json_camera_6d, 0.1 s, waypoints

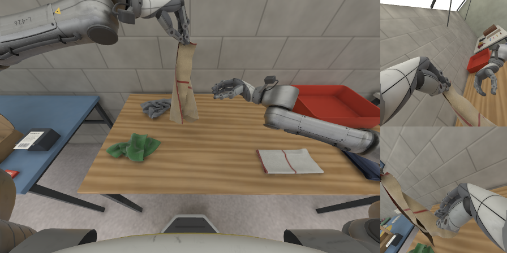R 110 -143 535, -94 22 26, -1 -77 64, 30, tips 15 27 134, 24 74 135, 6 74 135, -11 75 131. L -20 -276 400, 39 29 87, -73 68 10, 0, tips 18 -49 134, 27 -54 136, 7 -53 137, -11 -51 131. Base. Head 0 49. Camera 621, 0 -66 -75
{"right": {"position": [0.110, -0.143, 0.535], "rotation": [-0.337, -0.597, -0.728, -0.006, -0.772, 0.636], "gripper": 0.030, "thumb": [0.015, 0.027, 0.134], "index": [0.024, 0.074, 0.135], "middle": [0.006, 0.074, 0.135], "ring": [-0.011, 0.075, 0.131]}, "left": {"position": [-0.020, -0.276, 0.400], "rotation": [0.564, 0.676, -0.475, -0.728, 0.678, 0.102], "gripper": 0.000, "thumb": [0.018, -0.049, 0.134], "index": [0.027, -0.054, 0.136], "middle": [0.007, -0.053, 0.137], "ring": [-0.011, -0.051, 0.131]}, "base": [0.000, 0.000, 0.000], "head": [0.001, 0.848]}

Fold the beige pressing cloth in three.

{"right": {"position": [0.100, -0.154, 0.524], "rotation": [-0.342, -0.592, -0.729, -0.031, -0.769, 0.639], "gripper": 0.030, "thumb": [0.014, 0.027, 0.134], "index": [0.024, 0.074, 0.135], "middle": [0.006, 0.074, 0.135], "ring": [-0.011, 0.074, 0.131]}, "left": {"position": [-0.020, -0.276, 0.400], "rotation": [0.464, 0.719, -0.517, -0.772, 0.615, 0.161], "gripper": 0.000, "thumb": [0.020, -0.065, 0.128], "index": [0.023, -0.043, 0.132], "middle": [0.006, -0.046, 0.133], "ring": [-0.011, -0.051, 0.131]}, "base": [0.000, 0.001, 0.000], "head": [-0.014, 0.844]}
